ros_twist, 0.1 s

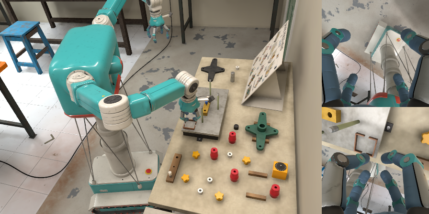R 475 -300 152, 3 22 -98, -75 -64 -17, 28, tips 0 -21 122, 20 0 123, 0 21 123, -21 0 123. L 340 318 213, -1 0 -100, 95 -33 -1, 95, tips 0 54 123, 54 0 123, 0 -54 123, -54 0 123. Base. Camera 458 -1177 983, -9 75 -66, 99 1 -13

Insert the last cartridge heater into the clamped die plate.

right_twist: {linear: {x: -0.127, y: -0.230, z: -0.079}, angular: {x: -0.29, y: 0.07, z: -0.27}}
right_gripper: {position: 0.028}
right_thumb: {thumb_x: 0.000, thumb_y: 0.000, thumb_z: 0.000}
right_index: {index_x: 0.000, index_y: 0.000, index_z: 0.000}
right_middle: {middle_x: 0.000, middle_y: 0.000, middle_z: 0.000}
right_ring: {ring_x: 0.000, ring_y: 0.000, ring_z: 0.000}
left_twist: {linear: {x: 0.000, y: 0.000, z: 0.000}, angular: {x: 0.00, y: 0.00, z: 0.00}}
left_gripper: {position: 0.095}
left_thumb: {thumb_x: 0.000, thumb_y: 0.000, thumb_z: 0.000}
left_index: {index_x: 0.000, index_y: 0.000, index_z: 0.000}
left_middle: {middle_x: 0.000, middle_y: 0.000, middle_z: 0.000}
left_ring: {ring_x: 0.000, ring_y: 0.000, ring_z: 0.000}
cmd_vel: {linear: {x: 0.000, y: 0.000}, angular: {z: 0.00}}
